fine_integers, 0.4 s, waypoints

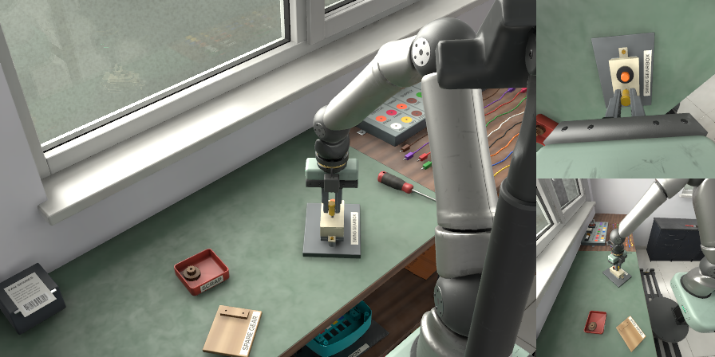R 483 -146 86, 0 -1 -100, -73 -68 0, 15. Base. Camera -283 645 1026, 62 -49 -61, -66 -75 -6
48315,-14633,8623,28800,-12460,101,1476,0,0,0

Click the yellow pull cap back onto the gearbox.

48202,-14599,7521,28837,-12482,-14,46,0,1,1
